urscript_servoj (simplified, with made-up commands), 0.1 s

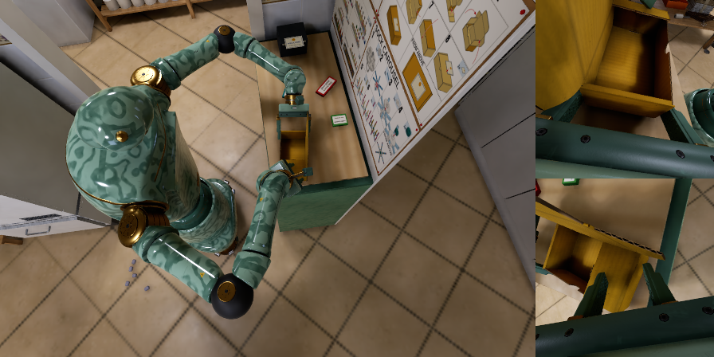R joints 120 42 -109 116 -115 53 46, 546 -83 81, 40 44 -81, 41 -87 -27, 50. L joints 102 39 -103 80 -52 66 -100, 566 87 37, -13 -79 -59, -99 17 -1, 97. Torso joints 224. Base. Camera 469 -402 911, -2 35 -93, 99 -12 -7
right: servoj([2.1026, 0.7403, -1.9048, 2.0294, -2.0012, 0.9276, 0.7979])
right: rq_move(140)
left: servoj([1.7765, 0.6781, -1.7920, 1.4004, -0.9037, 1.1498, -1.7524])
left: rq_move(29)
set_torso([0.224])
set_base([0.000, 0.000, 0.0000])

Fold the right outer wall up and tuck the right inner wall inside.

right: servoj([2.1969, 0.5720, -1.9985, 2.0239, -2.1474, 1.1208, 0.8426])
left: servoj([1.7695, 0.6758, -1.7906, 1.3955, -0.9000, 1.1484, -1.7558])
left: rq_move(51)
set_torso([0.225])
set_base([0.000, 0.000, -0.0003])
